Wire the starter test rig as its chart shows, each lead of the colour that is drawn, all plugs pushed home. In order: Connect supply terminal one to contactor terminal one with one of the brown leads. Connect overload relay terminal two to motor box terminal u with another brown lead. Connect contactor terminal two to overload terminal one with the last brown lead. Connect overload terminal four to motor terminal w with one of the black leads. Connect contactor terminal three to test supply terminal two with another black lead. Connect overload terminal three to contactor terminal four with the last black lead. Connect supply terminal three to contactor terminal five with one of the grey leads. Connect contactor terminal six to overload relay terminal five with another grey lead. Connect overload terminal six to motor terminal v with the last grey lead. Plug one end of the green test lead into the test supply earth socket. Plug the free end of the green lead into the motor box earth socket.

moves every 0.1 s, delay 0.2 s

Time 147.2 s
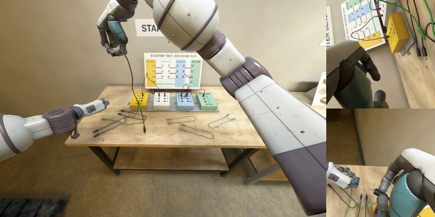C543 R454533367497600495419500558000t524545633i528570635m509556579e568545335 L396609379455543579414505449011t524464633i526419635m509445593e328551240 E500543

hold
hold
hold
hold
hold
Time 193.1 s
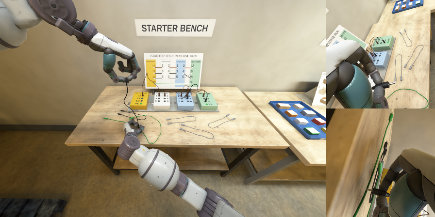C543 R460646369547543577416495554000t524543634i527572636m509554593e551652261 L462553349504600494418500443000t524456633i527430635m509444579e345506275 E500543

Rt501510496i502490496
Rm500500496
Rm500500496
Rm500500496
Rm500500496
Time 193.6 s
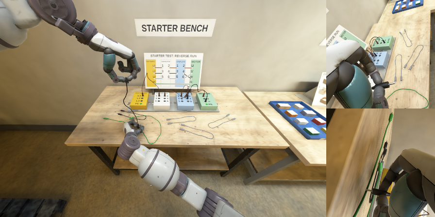C543 R460646369547543577416495554000t524544632i527570635m509553589e551652261 L462553349504600494418500443000t524456633i527430635m509444579e345506275 E500543

hold
Rm500500496
hold
hold
Rm500501498
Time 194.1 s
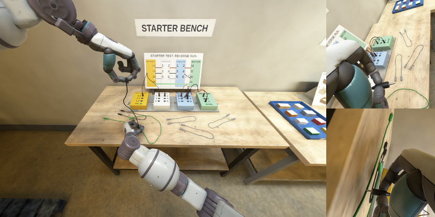C543 R460646369547543577416495554000t524544633i528570635m509554583e551652261 L462553349504600494418500443000t524456633i527430635m509444579e345506275 E500543

hold
hold
Rm500502499
hold
R500500501 Lt502492498i502510494
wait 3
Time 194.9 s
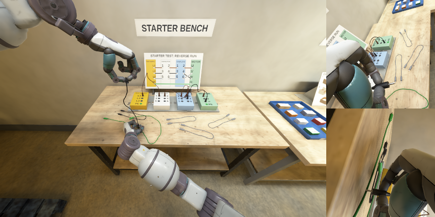C543 R460646369547543577416495554000t524544633i528570635m509556579e551652261 L462553349504600494418500443000t525456633i527430635m509444579e345506275 E500543

R500500499t501508497i501493496
Rt500503499i500497499
R500501499501500499500t500499500i501500500
R500501499i500501500
R499501498500500500500t500499500
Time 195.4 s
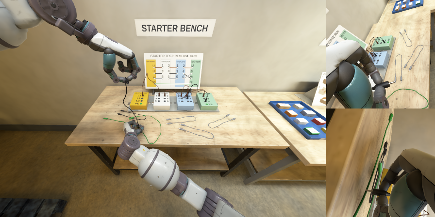C543 R460646369547543577416495554000t523543633i527570635m509556579e551652261 L462553349504600494418500443000t526456634i527430635m509444579e345506275 E500543

R498500497i500501500
R498500496t501498500i500502500
R498500497t501496499i500504499
R499500498i500503499
Rt500499500i499503500m500499505
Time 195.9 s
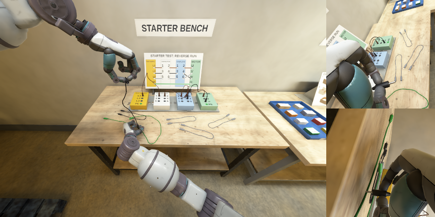C543 R459646368547542577416495554003t523541633i527573636m509556579e551652260 L462553349504600494418500443000t526456634i527430635m509444579e345506275 E500543

Rt500502501i499499501m500498514
Rt500505501i500496501
Rt500505500i500495500
Rt500504500i501494500
Rt500500499i500498499
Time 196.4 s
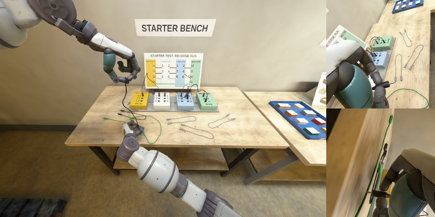C543 R459646367547542577416495554005t524540633i527575636m509554588e551652260 L462553349504600494418500443000t526456634i527430635m509444579e345506275 E500543

Rt501503498i501496497m500500498
Rt501508496i501493495m500499496
Rt501509496i501492496
Rt501509496i501492496m500500496
Rm500500496
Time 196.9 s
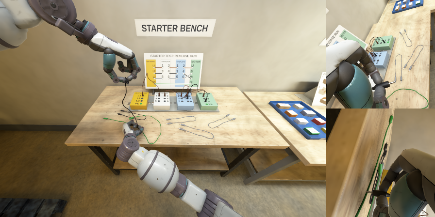C543 R459646367547542577416495554000t524543632i527571635m509554590e551652260 L462553349504600494418500443000t526456634i527430635m509444579e345506275 E500543

Rm500500496
Rt501508497m500500496 Lt500492496
hold
Rm500500496
R500499500
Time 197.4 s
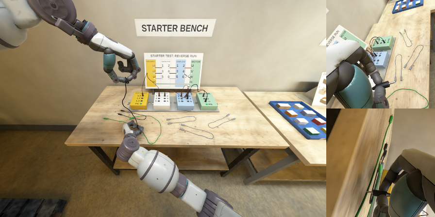C543 R459646367547542577416495554000t524544632i527571635m509554584e551652260 L462553349504600494418500443000t525456634i527430635m509444579e345506275 E500543

hold
Rm500502498
hold
hold
R500494501t502511495i502490495e502498506 L494506515505501502500t500490496i502512493
R502488503i502489495 L487512530511503505500t500489495i502512492
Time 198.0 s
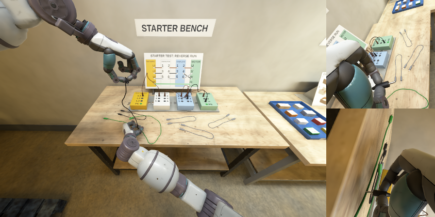C543 R459646367547542577416495554000t524544632i527571635m509556579e551652260 L462553349504600494418500443000t525456634i527430635m509444579e345506275 E500543

R505484509 L482517542515504506500i503513492
R508484516500500500500t502511495 L480519546518504507500e500507504
R512483522 L479519548519504507500t501489495e500507504
R515483526 L479520548519505507500e500509505
R518482530501500500500 L480521547519505507500e501509506
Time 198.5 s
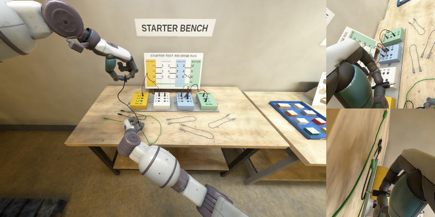C543 R461639371547542578416495554000t524544632i527570635m509556579e552651264 L455560367496599516415505448000t525456633i530431635m509444579e346508276 E500543

R519484532 L482525546519505507500
R519485534501500500500 L487525540518504507500
R519485534 L491526534516504506500
R520486534 L495526529514503505500
R521487534501500500500 L497528526514503505500e503514510
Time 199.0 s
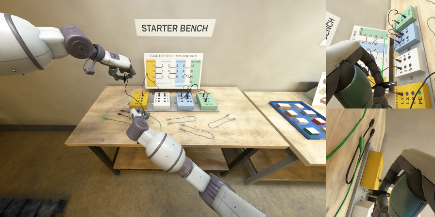C543 R470631387547541578416495554000t524544632i527570635m509556579e556646274 L446571391487588545410509457000t525456633i530431635m509444579e346514280 E500543

R520487535e512486521 L499529524513503505500e504514511
R519488535e512485520 L500531523513504505500e504519511
R519485535501500501500e511483520 L501529523513503504500e503524511
R520489534 L501534522513503504500
R520488535501500500500 L501533522513503504500
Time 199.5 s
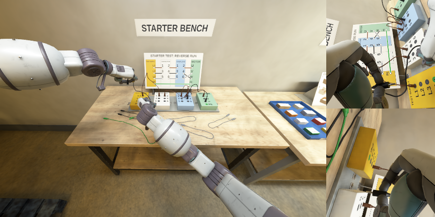C543 R480624403547540578416494554000t524544632i527570635m509556579e561639284 L444583404483576562407510463000t525456633i530431635m509444579e348521286 E500543

R518487535 L501531523513503504500
R516493532 L501532523513503504500
R514497530501500500500 L500532523513503505500
R510502528 L500532523513504505500
R507505525 L501532523513504504500
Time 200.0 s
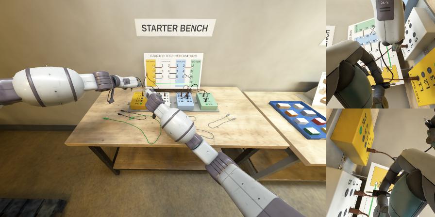C543 R490619422548540578416493554000t524544632i527570635m509556579e565632293 L444600418481559579405509471000t525456633i530431635m509444579e350538291 E500543

R503508522 L501531522512503504500t502489495
R501511519 L500529520511502504500
R500507512 L500517513508502502500
hold
L500499500502500500500
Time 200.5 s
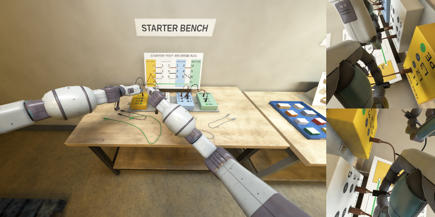C543 R493622433548539578416493554000t524544632i527570635m509556579e564628297 L444613428482543589403507477000t525456633i530431635m509444579e355561294 E500543

hold
hold
hold
hold
L501501501t503488495
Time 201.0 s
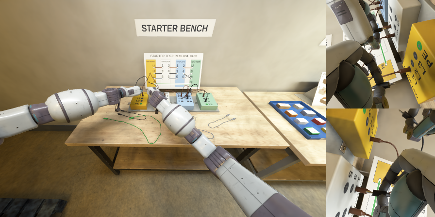C543 R493623434548539579416493554000t524544632i527570635m509556579e564628298 L444615430482539590403507478000t525456633i530431635m509444579e356566293 E500543

R500500500
hold
hold
hold
R501505501501501503500
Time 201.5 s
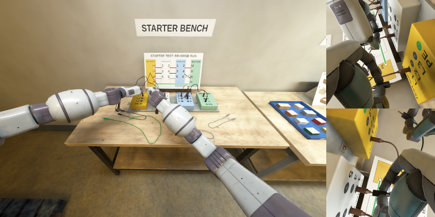C543 R493623434548539579416493554000t524544632i527570635m509556579e564628298 L444615430482539590403507478000t526456633i530431635m509444579e356566293 E500543

R502510503501502505500
R503513503500503506500
R503511503500503506500
R502511502500502504500
R501510500
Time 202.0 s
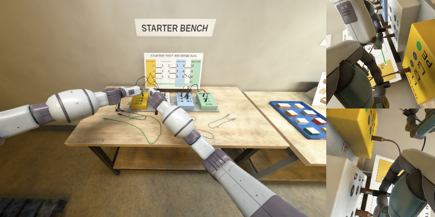C543 R493626435547542578419487557000t524544632i527570635m509556579e562630296 L444615430482539590403507478000t526456633i530431635m509444579e356566293 E500543

R500508499
R500509498
hold
R499503499
R500502500
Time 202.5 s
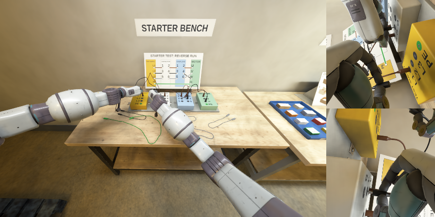C543 R494631435547543577420485557000t524544632i527570635m509556579e561632294 L444615430482539590403507478000t526456633i530431635m509444579e356566293 E500543

hold
hold
hold
hold
R501504500t503514494i503487493
R501506500501500501500t504521489i504480488m500500501
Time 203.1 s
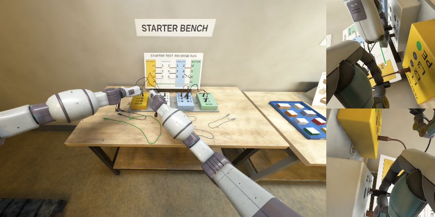C543 R494631435547543577420485557000t524544632i527570635m509556579e561632293 L444615430482539590403507478000t526456633i530431635m509444579e356566294 E500543

R501509500t504522488i504479486
R501509500t504522488i503478486
R502511500500501501500m500500499
R502513500
R502515500500501501500
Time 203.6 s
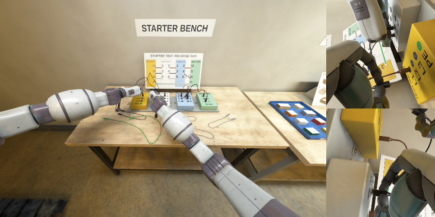C543 R494633435547542578420483557000t523546632i528571635m509556579e560633292 L444615430482539590403507478000t526456633i530431635m509444579e356566294 E500543

R502514501
R502514501
hold
hold
hold
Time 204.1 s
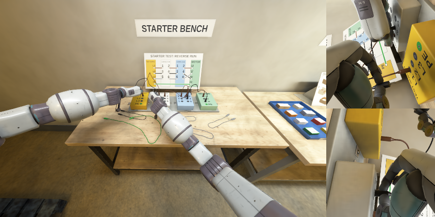C543 R494635435546543578421481558000t521546631i528571635m509556578e559635291 L444615430482539590403507478000t526456633i530431635m509444579e356567294 E500543

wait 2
R501507501500500499500t507519490i504479487
R501503501500500500500t505513494i503484492e503499500
R500501501t502505498i501494498e503499500
R500500500t500500499i501500500e502499500
R501500500t500500499e501500500
Ri500501499e501499500 Lt503488495
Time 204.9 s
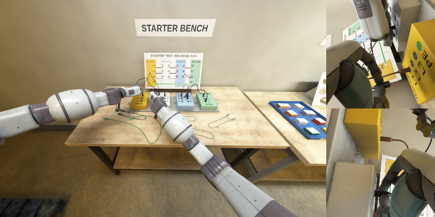C543 R493635434546544578421480558000t520545632i527571635m509556578e560635291 L444615430482539590403507478000t526456633i530431635m509444579e356566293 E500543

R500499500t500500499
R499498499t500498500i499502500
R498495497t502492502i499508500m500499504
R497492494t503490503i498509500m500499507
R494484488t503494501i499505500m500500507
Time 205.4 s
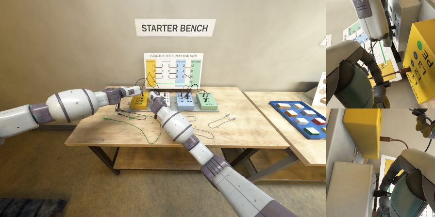C543 R493634434546543578421481558001t520543631i527573635m509556578e560634291 L444615430482539590403507478000t527456634i530431635m509444579e356566293 E500543

R492477483499499499500t502499500m500500508
R496474482498494498500m500500507
R503477484497489498500 L501501500500499500500
R512484489495486498500m500500503 L506502502500495500500
R515488493495484498500 L512504505500490500500e513509512
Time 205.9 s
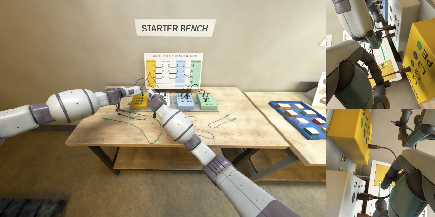C543 R491624427543543579417483554012t524536633i526581635m509555591e563634291 L445615430482539590403507478000t527456634i530431635m509444579e356566294 E500543

R518491495495482498500 L517505508500486500500
R518492495494482499500 L518506509500484500500
R518491495494482499500 L519507509500484500500
R516491495494482499500 L516510509500486500500
R515493495495484499500 L511514509500490500500
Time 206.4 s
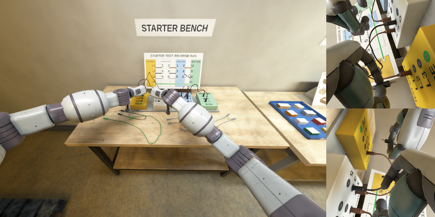C543 R497618423521549585405490530011t524536633i526581635m509554593e587623296 L450617433465540585409507459000t527456634i530431635m509444579e363571299 E500543

R513493497495487499500 L506517509500494500500
R508497498497492500500 L502514506
hold
R500501500499499500500
hold
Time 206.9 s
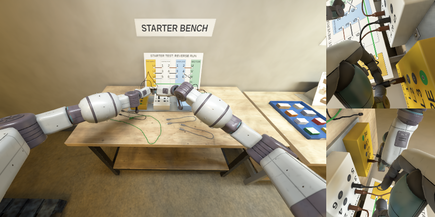C543 R502615421505554584401493510011t524536633i526581635m509554593e606607300 L454623437455540580415507448000t527456634i530431635m509444579e373579305 E500543

hold
hold
hold
hold
hold
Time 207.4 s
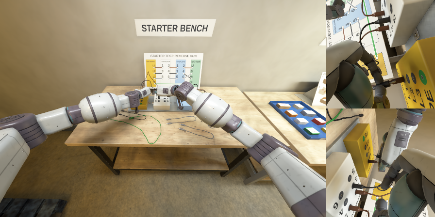C543 R502615421504554584401493510011t524536633i526581635m509554593e607607300 L454623437455540580415507448000t527456634i530431635m509444579e373579305 E500543

R501501499 L499503499505500500500
L499507498510499500500
R500501500 L499512497512498500500
L499509498512498499500e505526490
L499509498508499500500
L500508499504499500500
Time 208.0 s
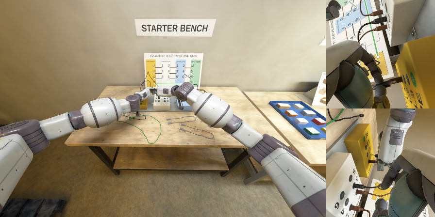C543 R502616421504554584401493510011t524536633i526581635m509554593e607607300 L453625436454532583416513448000t527456634i530431635m509444579e374586303 E500543

L500508500
L500509500501500500500
L501507497
L503504495
L503502495
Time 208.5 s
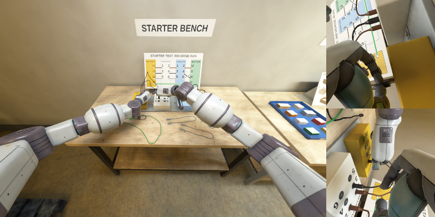C543 R502616421504554584401493510011t524536633i526581635m509554593e607607300 L453629436452526584417517448000t527456634i530431635m509444579e375592301 E500543

hold
hold
hold
hold
hold
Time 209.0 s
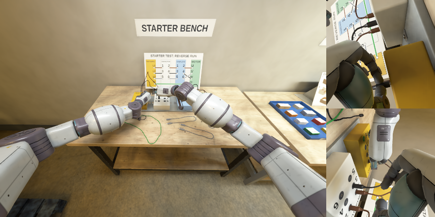C543 R502616421504554584401493510011t524536633i526581635m509554593e607607300 L454630435453525584416517448000t527456634i530431635m509444579e375593300 E500543

L501503500
L501505500t503481490i501518488
L501507500500500499500t504477487i503522485
L500507500i503522485
L500509500501499498500t505476486
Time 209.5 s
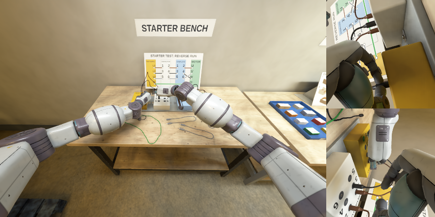C543 R502616421504554584401493510011t524536633i526581635m509554593e607607300 L454631435453525584416517448000t527456634i530431635m509444579e376593300 E500543

L500511500
L501514500
L501513501
L500512500
Lt504476486i505522486
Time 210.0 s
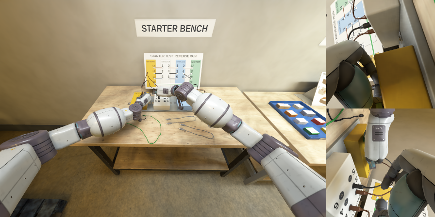C543 R502616421504554584401493510011t524536633i526581635m509554593e607607300 L454633435452525584417519447000t525455633i527431635m509444579e377596300 E500543

hold
hold
hold
L499508501500500500500
hold
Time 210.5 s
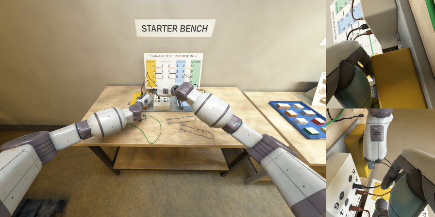C543 R502616421504554584401493510011t524536633i526581635m509554593e607607300 L454634435452525584417520447000t521454633i527431635m509444579e377597300 E500543

L499506501e499498501
L499503500t506480489i504520488
L499501500500500501500t503491496i502509496
L499499500t500501500i500501500
Li499500500
L499499501i500499500
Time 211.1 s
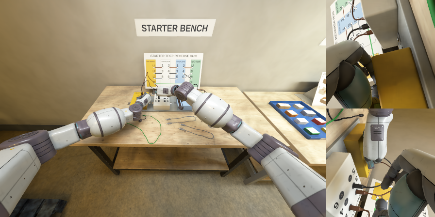C543 R502615421504554584401493510011t524536633i526581635m509554593e607607300 L454634434453525584417519447000t521455633i528430636m509444579e376595299 E500543

Lt500500499i500499499
L499498500t500502499i500498499
L501496498t501506500i499493499m500501503
L503492495t502510500i498489499m500501507
L506484488t502506500i499492500m500500507
L507474482t502502500i500497500m500500508
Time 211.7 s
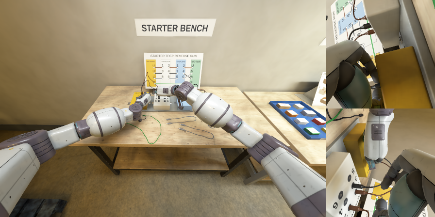C543 R502615421504554584401493510011t524536633i526581635m509554593e607606300 L454632433452525584417519447005t521460633i527424635m509445581e376595299 E500543

R491496499497503502500 L500465477499500499500i500501500m500500507e481481494
R480491497494507505500 L487460475498500500500e472472490
R468488496491511507500 L473460474497501500500
R463489496490514507500 L463466473495501500500
R461490496489515508500 L457470472495501501500m500500501
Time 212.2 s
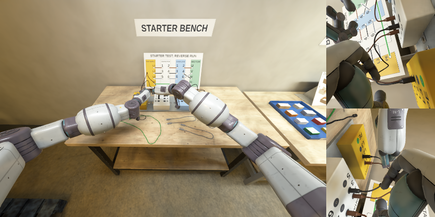C543 R499614421506558582401490514011t524536633i526581635m509554593e602608301 L454619425453526584417519448011t524464633i526419635m509445592e368588297 E500543

R461492496489515508500 L454473471496501501500e459466465
R461496496489514508500 L454478469496501501500e461467461
R460496496490514508500 L453478469496501501500e463467458
R460498496489514508500 L453479469495501501500e466468456
R460499496489514508500 L452479469495501500500e469468453
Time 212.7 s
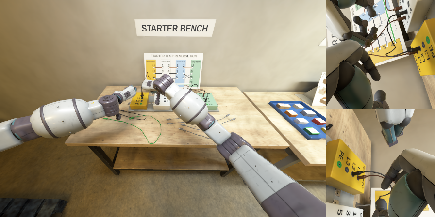C543 R481610419514573567410482539011t524536633i526581635m509554593e578614307 L434604410454531583416514448011t524464633i526419635m509445593e348572281 E500543

R460498497490514508500 L453478469495501500500e472467451
R461498496490515508500 L453478469496501501500
R461499496489515508500 L454479470496501501500
R461499497489514508500e457489507 L455478471496501501500
R462501497490514508500e470480512 L461479475496500500500
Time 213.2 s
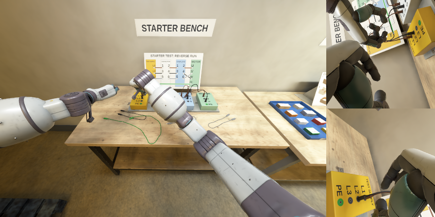C543 R461610416516586548426479564011t524536633i526581635m509554593e552615311 L411593394455536582414509449011t524464633i526419635m509445593e333556257 E500543

R465505497490514508500e481476515 L466483478496500500500
R469510498490514509500e485476514 L472484482497501500500
R473517499489513509500e488479512 L474486483497501501500
R477524499489513509500e491482510 L482490489
R481529499489513509500e493484508 L492496495
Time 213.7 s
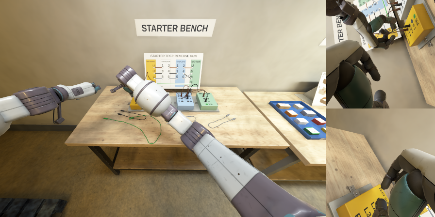C543 R441613414511596525450484585011t524536633i526581635m509554593e537606317 L391583381456541580413506450011t524464633i526419635m509445593e326545235 E500543

R483533500490514509500e494487507 L499500500
R484533501490513508500e494487506
R486531500490512508500e493489505
R488525499492510507500e493491503
R492515499495507505500e495495502
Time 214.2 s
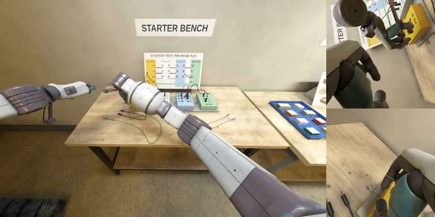C543 R431629413501600505473495596011t524536633i526581635m509554593e532598320 L387581378456542580413504450011t524464633i526419635m509445593e326542229 E500543

R497507499
hold
hold
hold
hold
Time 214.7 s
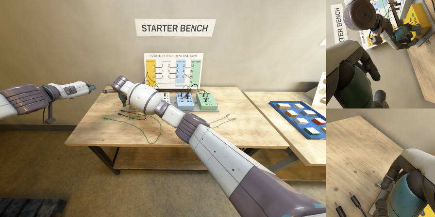C543 R428634412495600499481500598011t524536633i526581635m509554593e530595322 L387581378456542580413504450011t524464633i526419635m509445593e326542230 E500543

hold
R499500500
L499500499
hold
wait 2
R490509495e496493503
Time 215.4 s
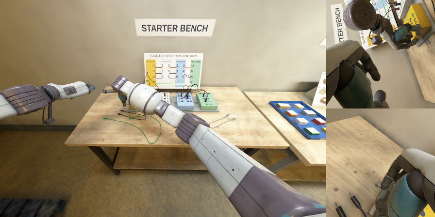C543 R428634412495600499481500598011t524536633i526581635m509554593e530595321 L387581378456542580413504450011t524464633i526419635m509445593e326542229 E500543

R480518491e493487505
R480523491500500499500e492486505
R487524494e495490504
R495524497e499493503
R499523499e501493503
